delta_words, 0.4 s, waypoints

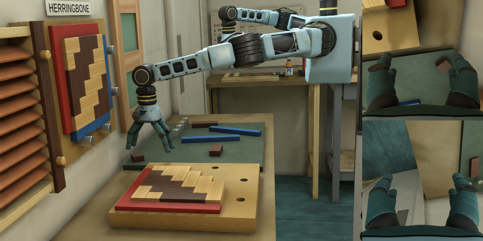R 209 214 1885, 0 100 0, -41 0 -91, 112, tips 19 -66 131, 19 66 131, -19 66 131, -19 -66 131. L -123 378 1222, -2 100 0, -94 -2 35, 112, tips 18 66 131, 19 -67 131, -19 -66 131, -19 66 131. Base. Camera 462, -2 24 97, 100 7 0

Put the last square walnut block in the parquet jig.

R right 0 L left 3 down 1 away 34 cw 1 tipright 1t500499500i500500499m500500500r500500500
